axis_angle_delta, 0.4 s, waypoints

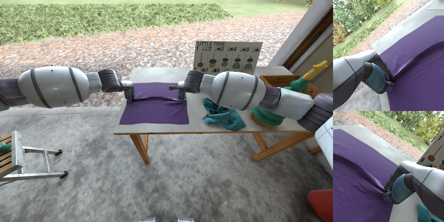R 751 -96 21, 0 2 -100, 100 -1 0, 11, tips 21 34 154, 30 64 155, 5 66 155. L 755 234 21, 0 0 -100, -100 2 0, 13, tips 21 -33 154, 29 -67 155, 6 -66 155. Base. Head 0 52. Camera 214 0 564, 62 0 -78, 0 -100 0

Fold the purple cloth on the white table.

right position: 0.3 -0.1 -0.8; rotation: -0.47 -0.88 -0.13 0.6; gripper: 0.0; thumb: 0.1 1.5 -0.1; index: 0.0 -0.4 -0.1; middle: 0.0 -0.5 0.0
left position: 0.2 0.2 -1.0; rotation: 0.34 -0.93 0.13 0.6; gripper: 0.0; thumb: 0.1 -1.3 -0.1; index: 0.0 0.6 -0.1; middle: 0.0 0.5 0.0
base: 0.0 0.0 0.0
